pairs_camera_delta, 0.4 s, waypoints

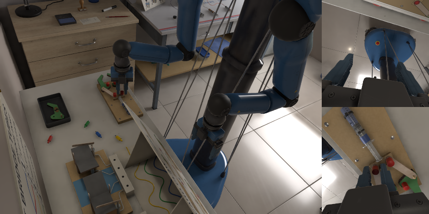R -179 -75 1158, -11 70 70, -99 1 -17, 24. L 164 149 964, -10 70 71, -57 -62 54, 94. Base. Camera 838, 10 -70 -71

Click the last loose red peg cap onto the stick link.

R: position x=+18 y=-29 z=-5 rotation rx=+0.0 ry=+0.0 rz=+0.0 grip=+37 | L: position x=+0 y=+0 z=+0 | base forward=+0 left=+0 turn_left=+0.0
